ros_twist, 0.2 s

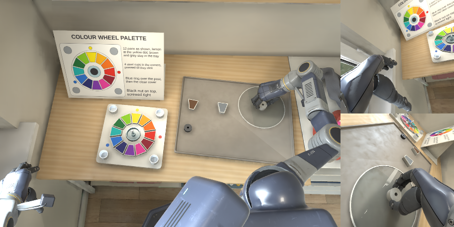R 436 -500 788, 0 0 -100, 23 97 0, 27, tips 15 24 124, 23 66 125, 6 66 125, -9 40 59, -21 40 54. L 316 353 1052, 0 0 -100, -100 0 0, 96, tips 15 12 123, 21 -106 124, 4 -106 125, -13 -107 122, -28 -104 102. Base. Camera 70 39 1847, 39 -13 -91, -33 -95 0

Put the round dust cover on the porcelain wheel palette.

right_twist: {linear: {x: 0.004, y: 0.009, z: 0.090}, angular: {x: 0.00, y: 0.00, z: 0.00}}
right_gripper: {position: 0.013}
right_thumb: {thumb_x: 0.000, thumb_y: 0.000, thumb_z: 0.000}
right_index: {index_x: 0.000, index_y: 0.000, index_z: 0.000}
right_middle: {middle_x: 0.000, middle_y: 0.000, middle_z: 0.000}
right_ring: {ring_x: 0.000, ring_y: 0.005, ring_z: -0.003}
right_little: {little_x: -0.002, little_y: 0.005, little_z: -0.006}
left_twist: {linear: {x: 0.000, y: 0.000, z: 0.000}, angular: {x: 0.00, y: 0.00, z: 0.00}}
left_gripper: {position: 0.096}
left_thumb: {thumb_x: 0.000, thumb_y: 0.000, thumb_z: 0.000}
left_index: {index_x: 0.000, index_y: 0.000, index_z: 0.000}
left_middle: {middle_x: 0.000, middle_y: 0.000, middle_z: 0.000}
left_ring: {ring_x: 0.000, ring_y: 0.000, ring_z: 0.000}
left_little: {little_x: 0.000, little_y: 0.000, little_z: 0.000}
cmd_vel: {linear: {x: 0.000, y: 0.000}, angular: {z: 0.00}}
